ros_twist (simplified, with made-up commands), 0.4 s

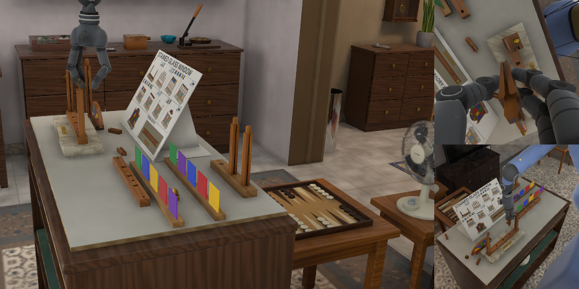R 593 -111 224, -4 -1 -100, -87 49 3, 7, tips 0 -17 177, 15 16 178, -15 8 177. Base. Camera 349 -1748 610, 36 87 -34, 93 -37 4

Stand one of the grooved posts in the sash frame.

twist: {linear: {x: -0.067, y: 0.059, z: -0.067}, angular: {x: 0.00, y: 0.00, z: 0.00}}
gripper: {position: 0.000}
thumb: {thumb_x: 0.000, thumb_y: 0.000, thumb_z: 0.000}
index: {index_x: 0.000, index_y: 0.000, index_z: 0.000}
middle: {middle_x: 0.000, middle_y: 0.000, middle_z: 0.000}
cmd_vel: {linear: {x: 0.000, y: 0.000}, angular: {z: 0.000}}
